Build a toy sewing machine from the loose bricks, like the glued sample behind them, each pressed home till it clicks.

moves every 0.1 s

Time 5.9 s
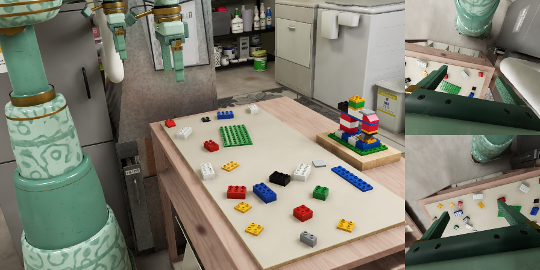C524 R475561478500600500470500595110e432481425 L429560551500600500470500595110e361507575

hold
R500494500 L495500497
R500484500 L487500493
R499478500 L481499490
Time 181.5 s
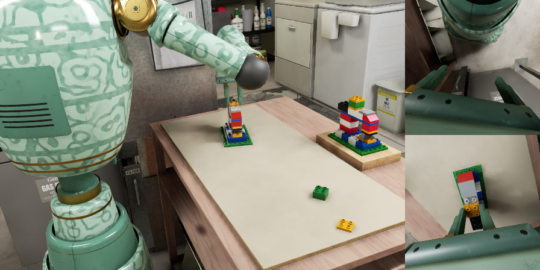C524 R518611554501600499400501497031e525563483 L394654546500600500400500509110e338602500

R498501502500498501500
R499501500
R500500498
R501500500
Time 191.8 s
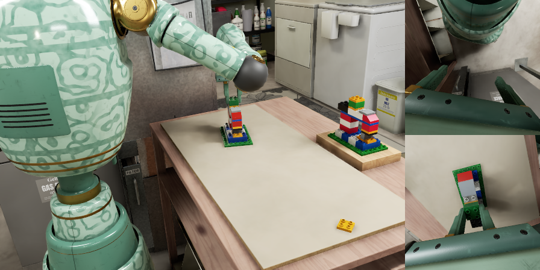C524 R518609554500600501400500495030e524565483 L394654546500600500400500509110e338601500

R501513500
hold
hold
R501508500
R501504500e497504499
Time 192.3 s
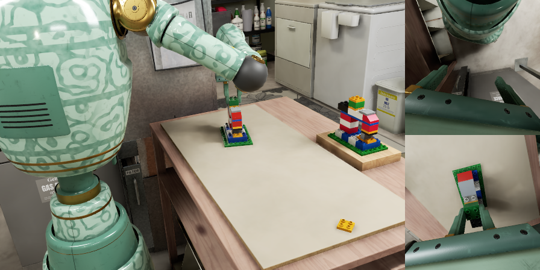C524 R518609554500600501400500495030e524565482 L394654546500600500400500509110e338602500

R501502500e498503500
R500501500500500500510e499502500
hold
hold
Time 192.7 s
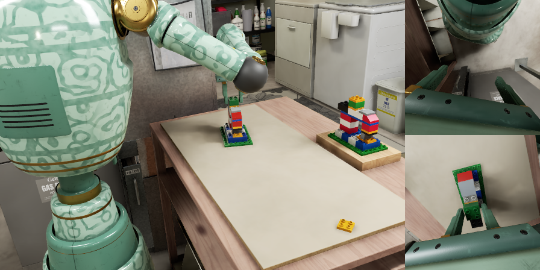C524 R518610554500600501400500495040e524565482 L394654546500600500400500509110e338602500

hold
hold
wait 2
R500490500500501500500
R501479498500502500500
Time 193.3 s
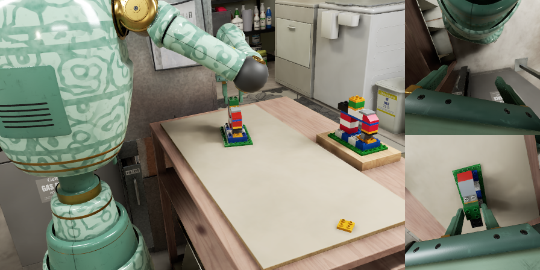C524 R518608554500600501400500496040e524564483 L394654546500600500400500509110e338602500

R504471491500504500500
R507470482500505500500e506482485
R513484470500505500500e492501473
R519502459499506500500e480515463
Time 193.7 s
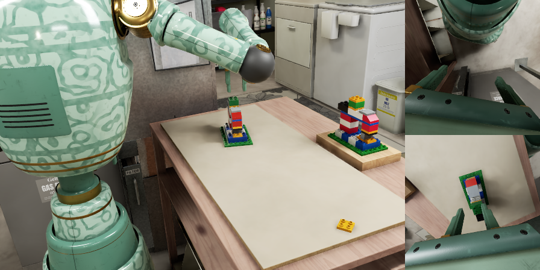C524 R521597546500600501400500503040e526558475 L394654546500600500400500509110e338602500

R522510454499506500500e473519461
R522512453499506500503e469519463
R521512452499506499500e467518467
R520513452499506499500e467516470
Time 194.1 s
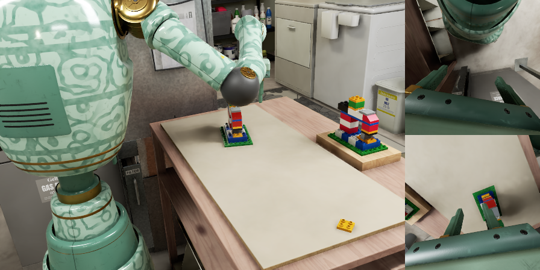C524 R532602526500600501401500512043e513567459 L394654546500600500400500509110e338601500

R518513451499506500500e470508471
R517513451499506500500e470506474
R517513451499506499500e469510481
R516512451499506499500e469513487
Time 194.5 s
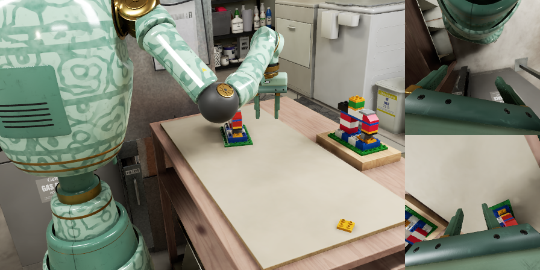C524 R540607505501600501402500521043e500571448 L394654546500600500400500509110e338602500

R516512450499506500500e471514492
R515513451499506500500
R514513451499506499500
R514513450500506499500
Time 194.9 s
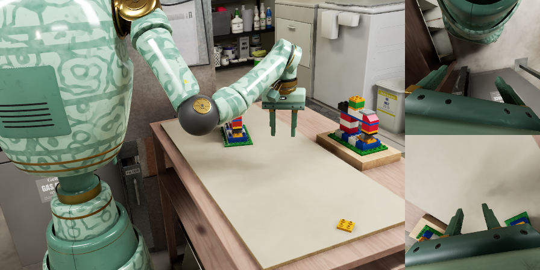C524 R547612484501600500405501530043e489576445 L394654546500600500400500509110e338602500

R514513451500506500500e487511505
R514513450499506500500e492510507
R514513450499506500500e497506505
R513513450499506500500e501503504
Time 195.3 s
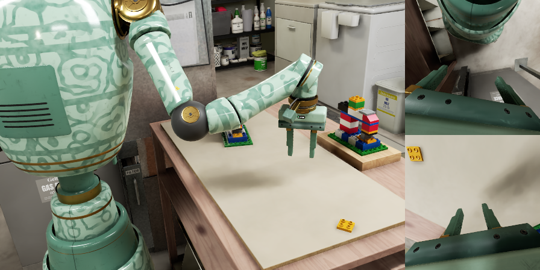C524 R554617462501600501408500538043e485579447 L394654546500600500400500509110e338602500

R513512451499506499500e504501503
R513512451499506499500e508497501
R514513451499506500500
R514513451499505500500
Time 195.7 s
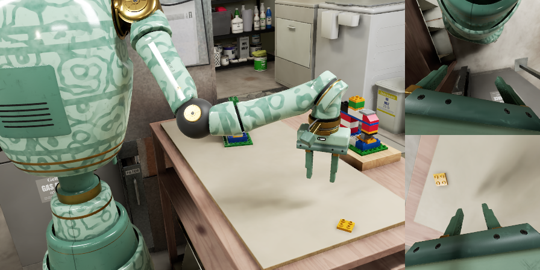C524 R561623440500600501412500547043e489577447 L394654546500600500400500509110e338601500

R513512451499505499500
R512513452499506499500
R510514461499506499500
R508513473498506499500
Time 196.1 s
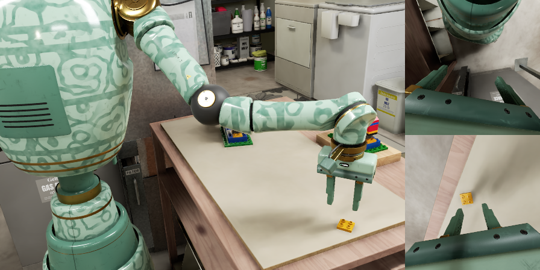C524 R567628421501600501416500554043e498569445 L394654546500600500400500509110e338601500

R504508486
R500503495499501500500
hold
hold
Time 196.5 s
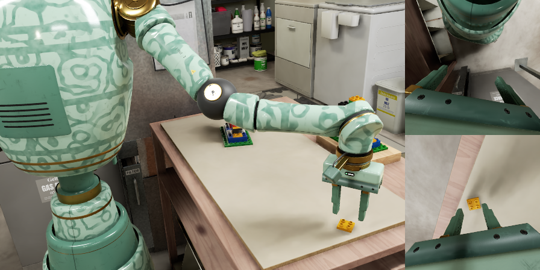C524 R568630417501600499418501557043e501567445 L394654546500600500400500509110e338601500

R500500500
hold
R499507501
R498520502
R498523502
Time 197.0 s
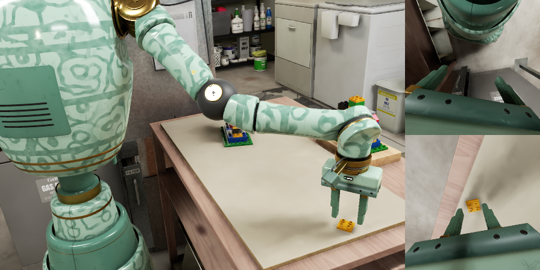C524 R568635418501600499418501557043e502568446 L394654546500600500400500509110e338601500

R499513500
R500505500
hold
hold
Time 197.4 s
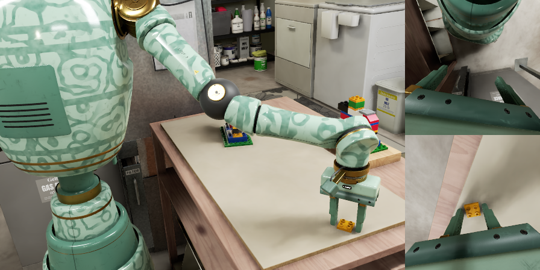C524 R567639418501600499418501557043e503568447 L394654546500600500400500509110e338601500

R499499500500501501480
hold
R500500500500500500500
hold
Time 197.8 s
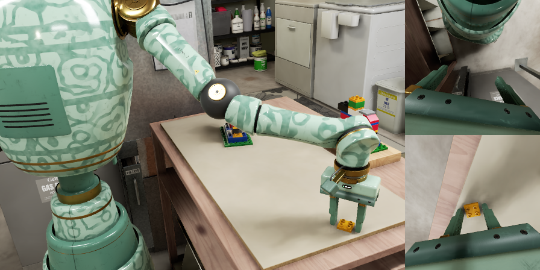C524 R567639418500600499418501557043e503567447 L394654546500600500400500509110e338601500

hold
R500499500
hold
hold
R500500499500500500490
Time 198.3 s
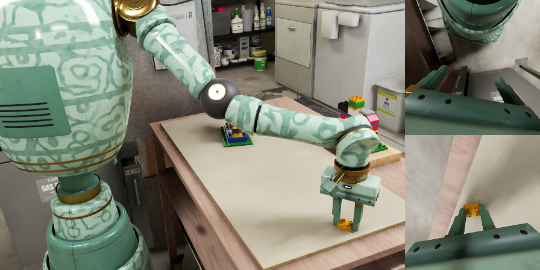C524 R567638418500600499418501557031e503567447 L394654546500600500400500509110e338601500

hold
R500499500
hold
hold
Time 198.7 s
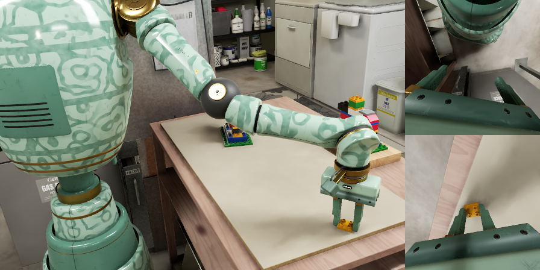C524 R567638418500600499418501557031e503567447 L394654546500600500400500509110e338601500

R498493506500499500500
R496486513500497500500
R492483525500496500500
R488483537500495500500e476524505
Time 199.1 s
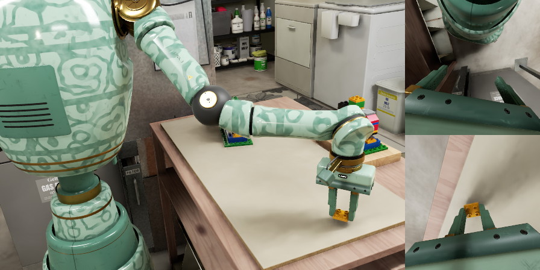C524 R566633424501600499416502554031e496572446 L394654546500600500400500509110e338601500

R486484545501493501500
R485485549501493501500
R485486550501494501500
R485486550501494501500e488512509
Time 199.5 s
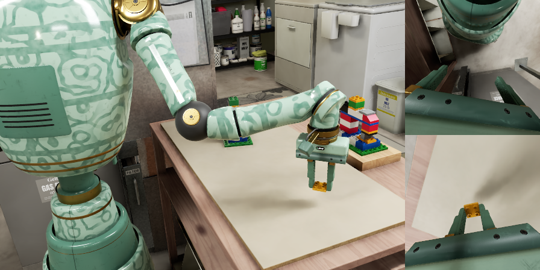C524 R559627444501600499411502546031e487581449 L394654546500600500400500509110e338602500

R485486551501493501500e491510508
R485486551500493501500e494505503
R486486550500493501500e498496493
R485486550501494501500e503488486
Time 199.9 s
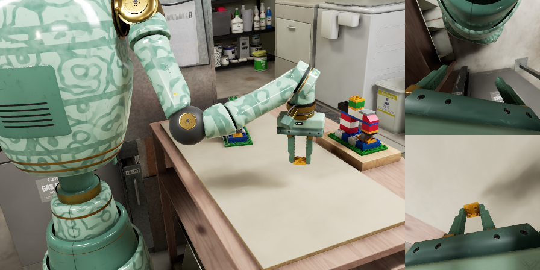C524 R552620467502600498407502536031e483583450 L394654546500600500400500509110e338602500

R484487550501494501500e508487489
R485486550501493501500e513489494
R485486550501493501500e518489497
R484486550501494501500e523488500
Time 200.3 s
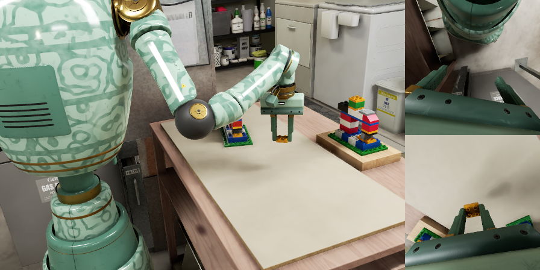C524 R545614489501600499404502527031e489578447 L394654546500600500400500509110e338602500

R484485549500494501500e527486503
R483485549500493501500e531485507
R483486549501493501500e534484512
R483486549501494501500e536483517
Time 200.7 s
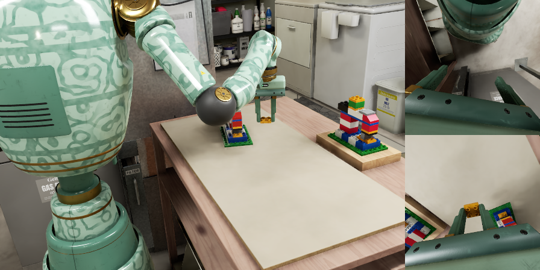C524 R537608510501600499402501517031e502572450 L394654546500600500400500509110e338602500

R482485549500494501500e538482523
R481485549500494501500e538482528
R480485548501494500500e535481532
R479485549501493500500e534479537
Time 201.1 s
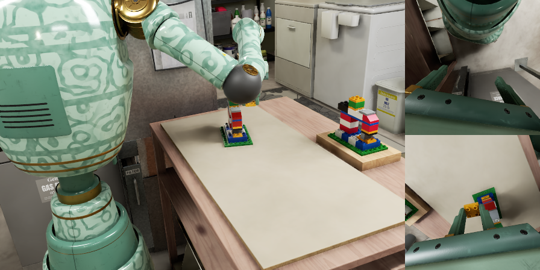C524 R528602532501600498400501508031e518563463 L394654546500600500400500509110e338602500

R479488549500493501500e531480543
R480493547500494501500e526480544
R484504536501495501500
R489513524501495500500
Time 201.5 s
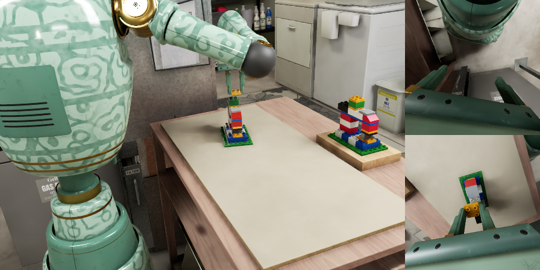C524 R519600551501600498400501499031e529555481 L394654546500600500400500509110e338601500

R495514513501497500500
R499510505
R500505500
hold
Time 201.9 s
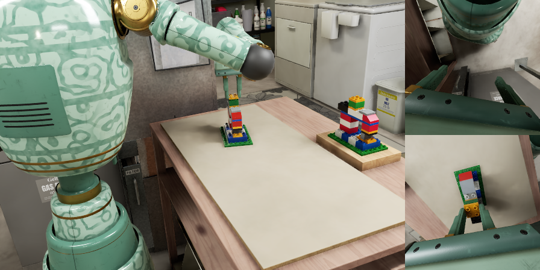C524 R518605554501600499400501496031e528558484 L394654546500600500400500509110e338601500

hold
R500501501
R500501502499499501500
R499500500
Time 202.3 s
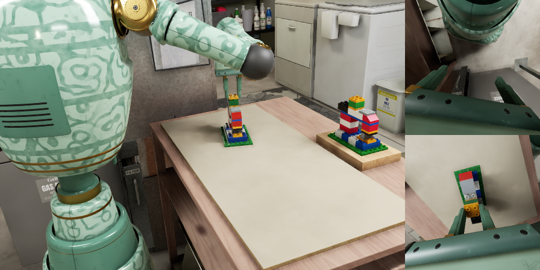C524 R518605554500600498400500495031e528557484 L394654546500600500400500509110e338601500

R499500498
R500501499
R502501500
R501504500
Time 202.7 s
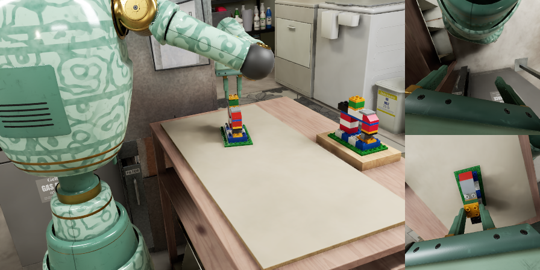C524 R518605554500600498400500495031e528557484 L394654546500600500400500509110e338601500

R499508500
R499511500
R500512500
hold
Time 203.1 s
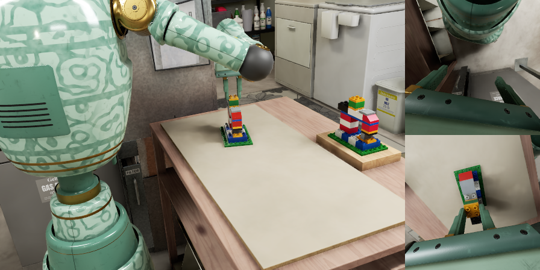C524 R518606554501600499400500495031e528558484 L394654546500600500400500509110e338601500

hold
R500508499
R500504499e498505498
R500502500
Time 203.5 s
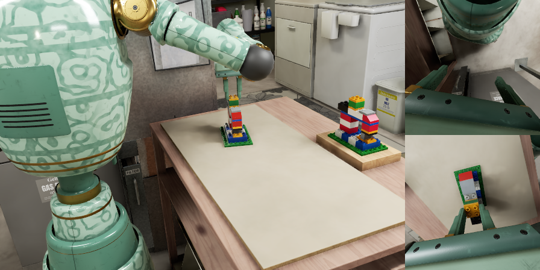C524 R518606554500600499400500495031e528558484 L394654546500600500400500509110e338602500

R500501500500500500510
hold
hold
hold
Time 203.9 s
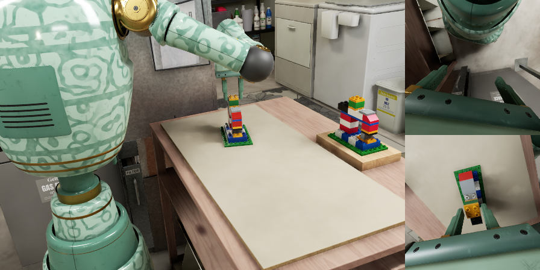C524 R518606554500600499400500495041e528559484 L394654546500600500400500509110e338602500

hold
hold
R500489500
R500480499
R499486499500500499500
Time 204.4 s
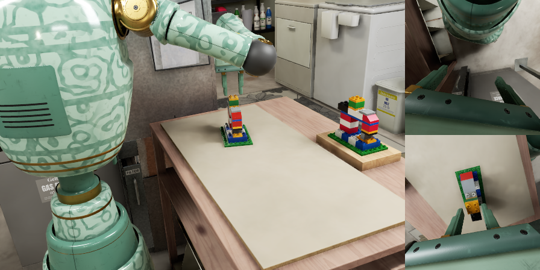C524 R518601554501600499400501495041e529555484 L394654546500600500400500509110e338602500

R500495500
R500499500
hold
R500500499501500500468
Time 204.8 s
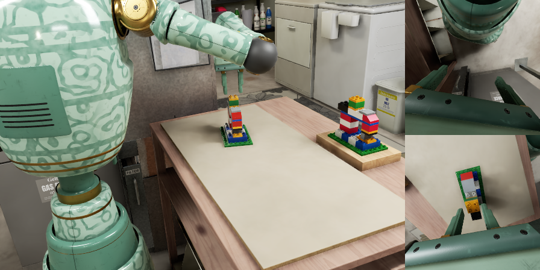C524 R518600554501600499400501495038e530554484 L394654546500600500400500509110e338602500

hold
hold
hold
hold
R499504500
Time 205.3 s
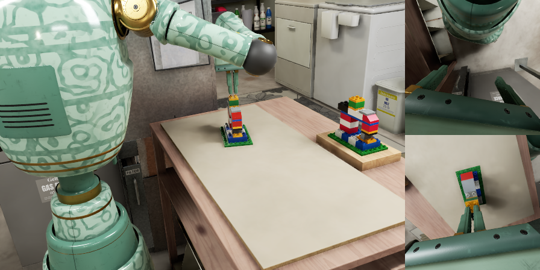C524 R518601554501600500400501495007e530554483 L394654546500600500400500509110e338602500

R499508500
R500509500
R500509500e495509500
R500509500e495510500
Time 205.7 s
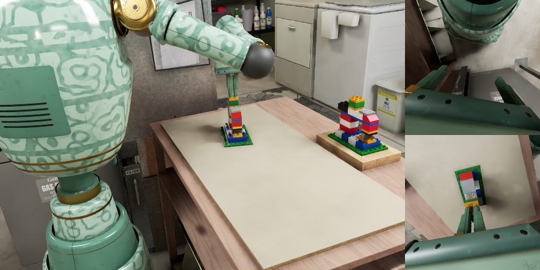C524 R518603554501600500400501495007e528557483 L394654546500600500400500509110e338601500

R500512500
R501513500
R501512499499501501500
R501505499
